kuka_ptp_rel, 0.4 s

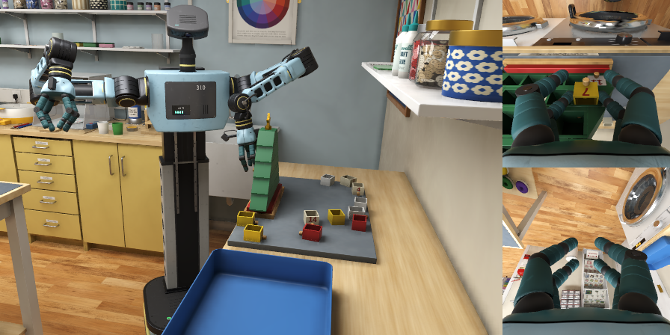R joints 130 93 -100 117 85 -99 -51, 424 -440 1180, 40 -12 -91, 30 95 0, 22, tips 18 -19 131, 19 20 131, -19 19 131, -19 -19 131. L joints 127 39 -128 132 94 -73 53, 367 171 1005, 13 20 -97, -86 51 -1, 48, tips 19 32 131, 19 -32 131, -19 -26 133, -19 25 133. Torso joints 743. Base. Camera 1660 -269 1417, -91 30 -30, 31 95 2

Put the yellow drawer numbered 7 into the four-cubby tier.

R: GRIP(22.5)
L: PTP_REL {A1 -0.22, A2 0.67, A3 0.19, A4 0.03, A5 -0.08, A6 0.04, A7 -0.11}
L: GRIP(49.2)
L: SET_thumb({thumb_x 0.0, thumb_y 0.9, thumb_z 0.0})
L: SET_index({index_x 0.0, index_y -1.1, index_z -0.3})
L: SET_middle({middle_x 0.0, middle_y -14.9, middle_z 3.2})
L: SET_ring({ring_x 0.0, ring_y 14.5, ring_z 3.1})
